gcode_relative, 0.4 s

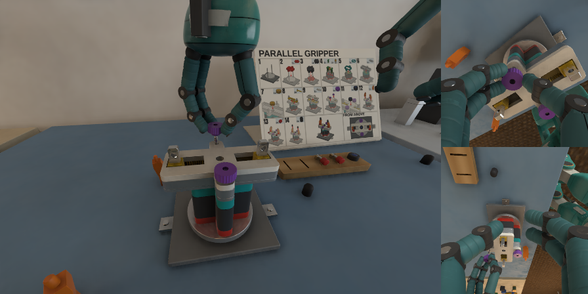R 344 -250 223, 0 31 -95, -100 -8 -2, 24, tips 0 -21 145, 12 20 147, -12 20 147. L 413 -45 163, 0 4 -100, -66 -75 -3, 16, tips 0 17 145, 12 -16 146, -12 -17 146. Base. Head -9 30. Camera 197 -15 250, 85 -14 -51, -16 -99 0

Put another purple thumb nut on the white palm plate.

T1 G91 G1 X0.0 Y0.0 Z0.0 A0.0 B0.0 C0.0 S24.4
T2 G91 G1 X0.4 Y0.0 Z-7.7 A-0.1 B-0.3 C0.4 S0.6
T2 M100 (middle) 0.0 0.9 -0.5
